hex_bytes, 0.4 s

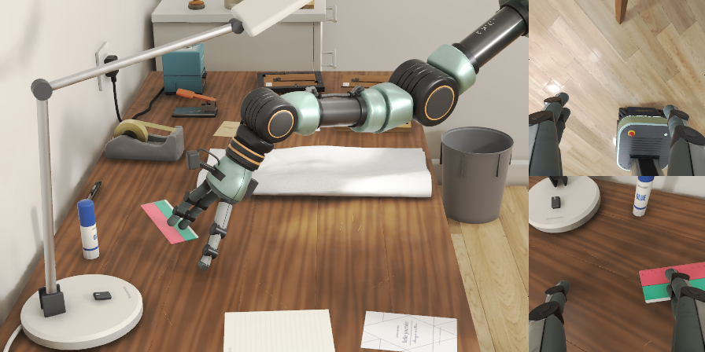R -131 686 1233, -54 81 -23, -36 3 93, 126, tips 0 -75 145, 12 74 147, -12 78 145. L 471 790 913, 0 100 0, -66 0 75, 126, tips 0 75 145, 12 -74 147, -12 -74 147. Camera 1429, -1 42 91, 100 2 0

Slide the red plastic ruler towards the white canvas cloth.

6016696CE7FE56E82B0008008008008008008008007DF804800800800800800800000800800800800800800800800800
